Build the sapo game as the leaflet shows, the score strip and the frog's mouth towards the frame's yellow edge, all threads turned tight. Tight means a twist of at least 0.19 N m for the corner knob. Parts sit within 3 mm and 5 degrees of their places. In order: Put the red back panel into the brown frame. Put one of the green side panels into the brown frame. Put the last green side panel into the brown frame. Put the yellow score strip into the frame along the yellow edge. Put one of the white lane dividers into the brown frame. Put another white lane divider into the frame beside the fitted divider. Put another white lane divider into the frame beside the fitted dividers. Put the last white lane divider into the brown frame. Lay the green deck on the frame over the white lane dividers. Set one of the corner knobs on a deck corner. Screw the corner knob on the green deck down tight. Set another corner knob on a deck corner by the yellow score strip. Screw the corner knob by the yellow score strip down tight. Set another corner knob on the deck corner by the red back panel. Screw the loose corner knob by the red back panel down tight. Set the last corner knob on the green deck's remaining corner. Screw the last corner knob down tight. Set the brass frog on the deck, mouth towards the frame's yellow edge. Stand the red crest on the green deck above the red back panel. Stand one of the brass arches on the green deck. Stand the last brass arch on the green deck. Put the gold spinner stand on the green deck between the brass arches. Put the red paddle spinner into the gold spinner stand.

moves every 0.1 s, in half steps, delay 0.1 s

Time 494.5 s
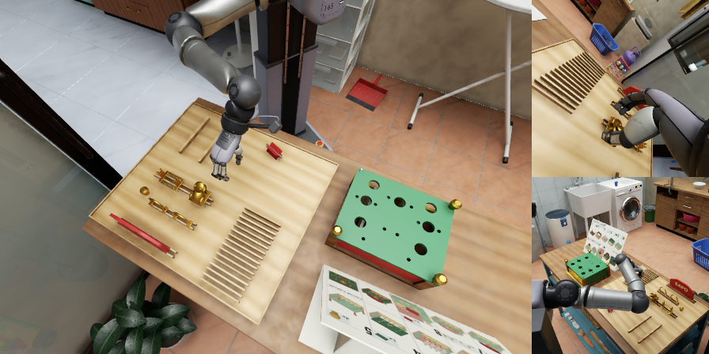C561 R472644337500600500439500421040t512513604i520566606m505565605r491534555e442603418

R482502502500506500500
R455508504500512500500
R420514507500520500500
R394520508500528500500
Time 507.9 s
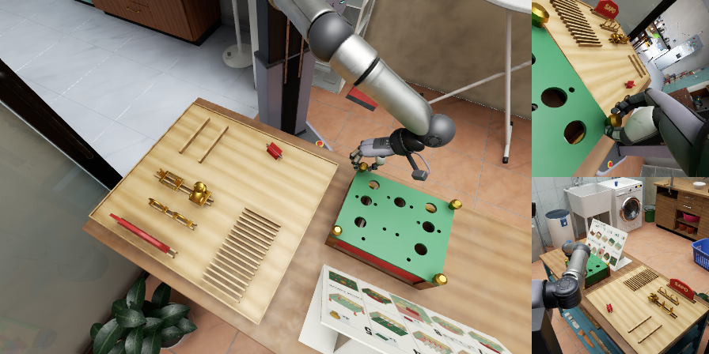C561 R561655345500600501403500525023t512520605i521554606m506556606r491536547e529584380

R501496503498362499500t500498500i500507499m500505499r500499504e444442489
R501496503498358499500t501500500i500505499m500503499r500497505
R502496505500358500500i499502499m500501499r500498505
R502498505500358500500m500499500r500499504
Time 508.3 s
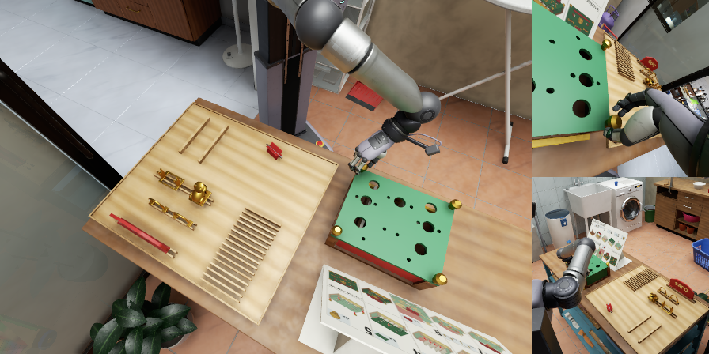C561 R561655344500600500411500454030t512518605i521560605m506561605r491534551e522575379

R502498505500358500500r500500504
R502498505500358500500
R503498508501358498500t500501500
R503498508501358498500
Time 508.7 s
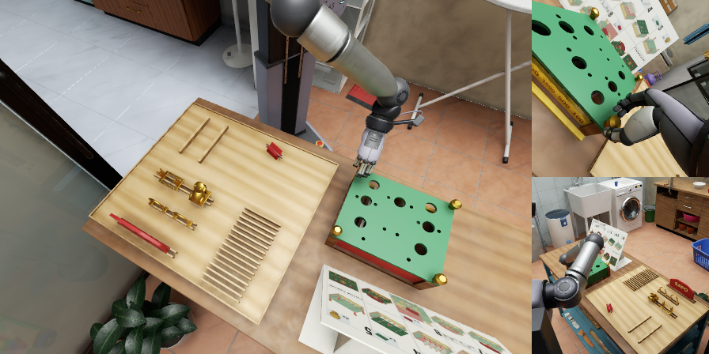C561 R561655344499600500468500405029t513518605i520560605m506560605r491534555e510568378

R502498507501358498500e397488511
R502498507500356500500
R500498504500358500500
R502498505501364498500
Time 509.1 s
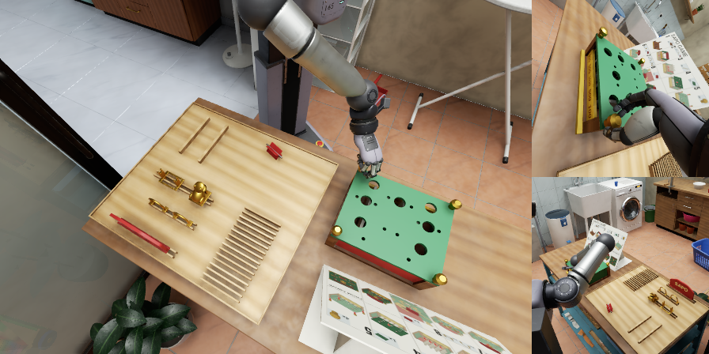C561 R561655345499600501543501409029t513519605i520560605m506560605r491534555e495565379

R504498501500374496500
R504494495496378494500e622426524
R503488493496374494500
R499488497499366497500
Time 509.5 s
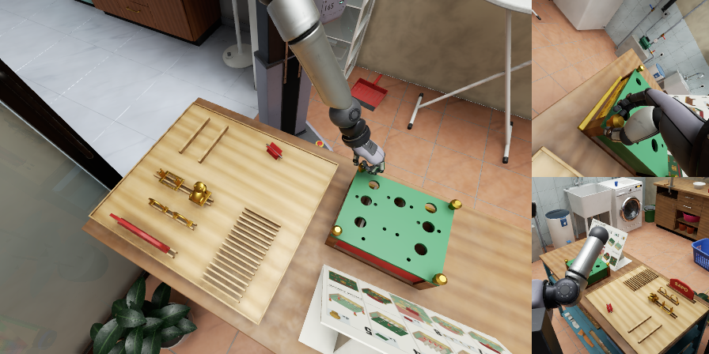C561 R562656345500600499591500458029t513519605i520560605m506560605r491534555e501556382

R497492503502360501500
R496496505501358503500
R495500507501358503500t499503499e563574482
R495500507501358503500
